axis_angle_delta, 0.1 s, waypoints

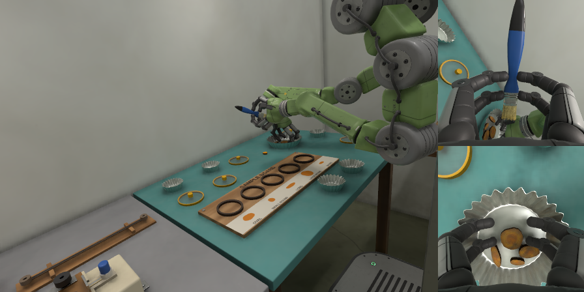R 541 -111 10, -5 -25 -97, -99 17 0, 48, tips 18 -32 130, 18 32 130, -18 32 131, -18 -33 130. L 513 139 206, 98 -2 -18, 15 -43 89, 10, tips 18 15 130, 18 -11 130, -18 -18 130, -18 19 130. Base. Camera -169 890 413, 75 -59 -30, -65 -74 -15

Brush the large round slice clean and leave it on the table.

right position: 0.0 0.0 -0.4; rotation: 0.07 -0.32 -0.95 0.9; gripper: 4.8; thumb: 0.0 -0.1 0.1; index: 0.0 0.0 0.0; middle: 0.0 0.1 0.0; ring: 0.0 0.0 0.0
left position: 0.0 0.0 0.0; gripper: 0.0; thumb: 0.0 -0.4 -0.2; index: 0.0 1.1 -0.7; middle: 0.0 0.9 -0.4; ring: 0.0 -1.0 -0.4
base: 0.0 0.0 0.0
